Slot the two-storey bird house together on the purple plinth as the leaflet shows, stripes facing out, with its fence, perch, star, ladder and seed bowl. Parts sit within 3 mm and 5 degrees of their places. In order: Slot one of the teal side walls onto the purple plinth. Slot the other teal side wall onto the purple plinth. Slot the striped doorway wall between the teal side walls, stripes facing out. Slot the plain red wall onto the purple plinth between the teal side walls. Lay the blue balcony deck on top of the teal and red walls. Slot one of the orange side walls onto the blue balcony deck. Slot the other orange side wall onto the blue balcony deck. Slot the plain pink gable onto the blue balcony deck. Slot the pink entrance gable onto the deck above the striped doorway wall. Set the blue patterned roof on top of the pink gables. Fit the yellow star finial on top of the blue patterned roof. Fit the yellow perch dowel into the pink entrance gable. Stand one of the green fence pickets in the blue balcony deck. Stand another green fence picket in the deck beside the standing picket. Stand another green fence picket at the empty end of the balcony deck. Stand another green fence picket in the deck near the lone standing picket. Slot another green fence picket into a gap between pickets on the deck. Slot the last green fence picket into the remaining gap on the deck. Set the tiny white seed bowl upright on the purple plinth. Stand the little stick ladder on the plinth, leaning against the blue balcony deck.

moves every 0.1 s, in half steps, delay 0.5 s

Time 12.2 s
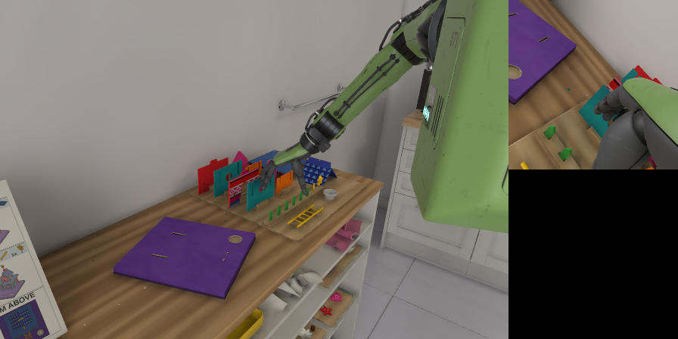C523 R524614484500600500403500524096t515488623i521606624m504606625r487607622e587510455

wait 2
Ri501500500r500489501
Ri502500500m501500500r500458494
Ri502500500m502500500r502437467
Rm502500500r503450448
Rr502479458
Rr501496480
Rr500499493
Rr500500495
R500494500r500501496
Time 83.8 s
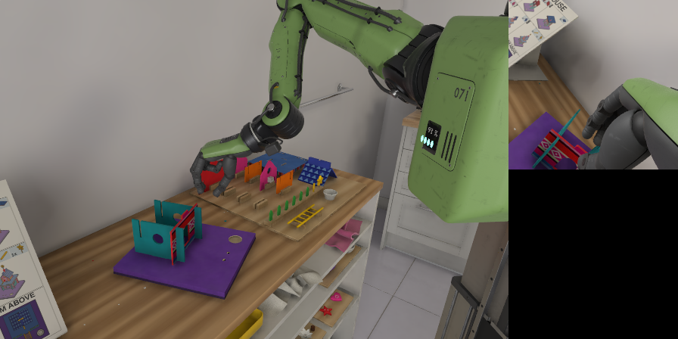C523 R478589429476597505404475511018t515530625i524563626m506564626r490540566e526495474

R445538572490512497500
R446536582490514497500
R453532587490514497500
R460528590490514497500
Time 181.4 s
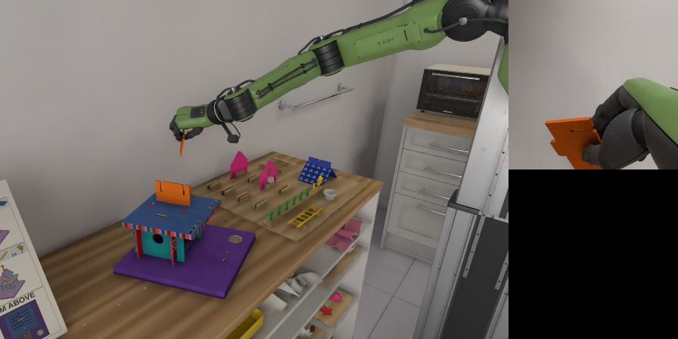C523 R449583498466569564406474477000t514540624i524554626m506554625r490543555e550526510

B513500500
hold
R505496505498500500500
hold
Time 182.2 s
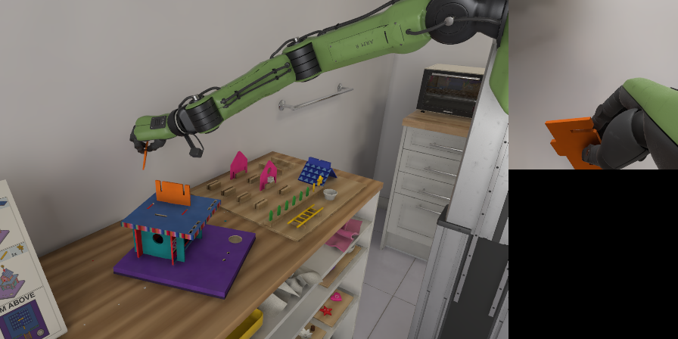C523 R432583475466569564406475477000t514540624i524554626m506555625r490543555e531526484

hold
hold
R500500498500500500500
R500496498
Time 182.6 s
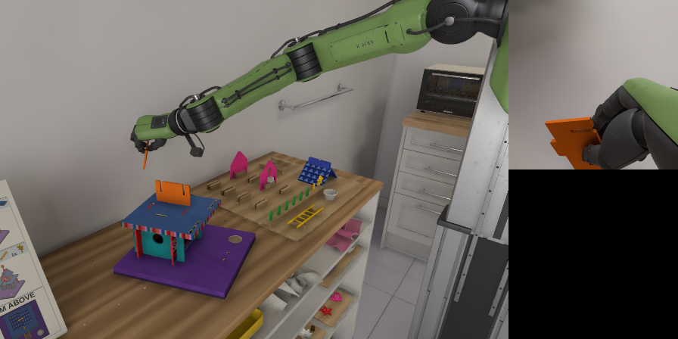C523 R432583475466569564406474477000t514540624i524554626m506555625r490543555e532526485

R500486500e500488500
R502480500e500482500
R502486500
R502496500
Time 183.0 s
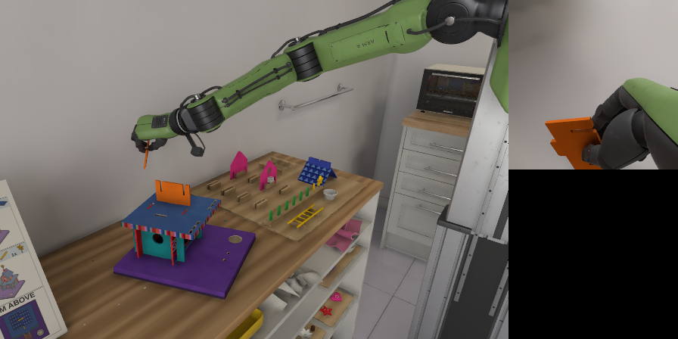C523 R433583476466569564406474477000t514540624i524554626m506554625r490543555e532526485

hold
hold
hold
R498502488502490498500
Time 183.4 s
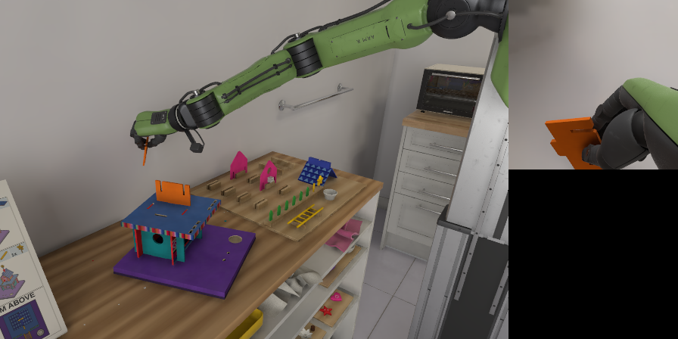C523 R433580475466569564406474477000t514540624i524554626m506555625r490543555e531523485

R497504476501480496500
R497506466501472496500
R498508458503466494500
R502512453503462492500
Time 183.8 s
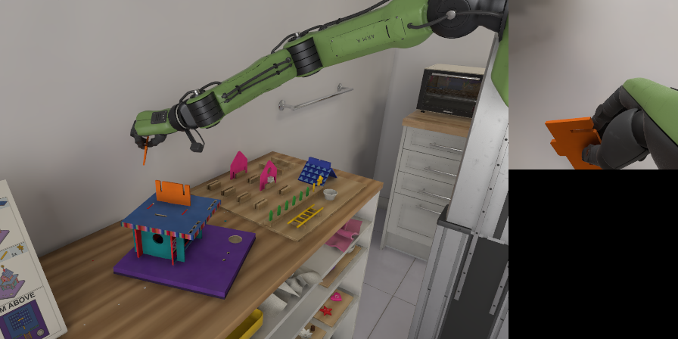C523 R433580476466569564406474477000t514540624i524554626m506555625r490543555e531523485

R506514451503462492500
R510512450503464492500
R514512452503464492500
R518514453501462492500
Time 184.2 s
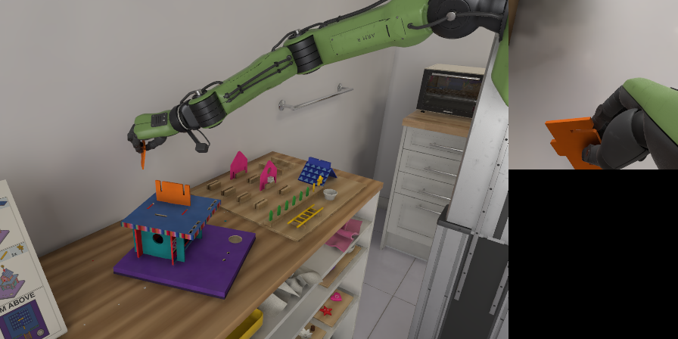C523 R432581470458569559410477462000t514540624i524554626m506555625r490543555e531521486

R522516453501462492500
R526516452501462492500
R530516454501464492500
R534514453501464492500
